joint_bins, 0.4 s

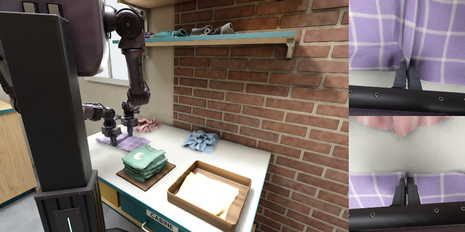R joints 12 5 -11 61 -22 -70 -113, 479 -181 14, 1 0 -100, -59 -80 -1, 3. L joints 5 -5 -51 66 2 -65 13, 352 -91 15, 11 -8 -99, -59 -81 0, 3. Torso joints 942. Base. Camera -676 -245 530, 93 -20 -32, -20 -98 1

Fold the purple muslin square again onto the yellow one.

117 120 140 152 149 110 100 8 123 134 126 150 129 114 128 10 128 128 128 128
